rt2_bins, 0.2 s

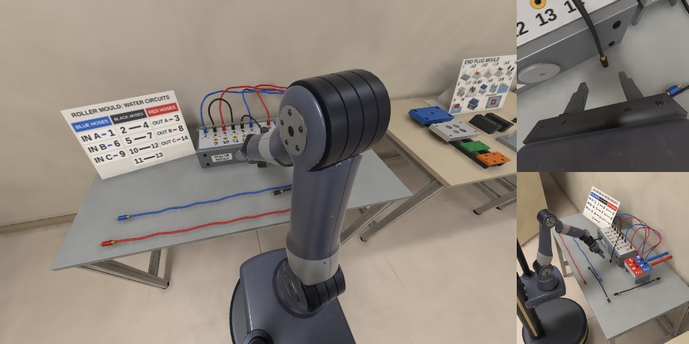R 512 4 883, 49 -31 -82, -24 -95 21, 59. Base. Head -11 50. Camera 16 138 1425, 62 -13 -77, -20 -98 0

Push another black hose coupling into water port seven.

0 129 126 126 129 129 131 117 128 128 128 128 128
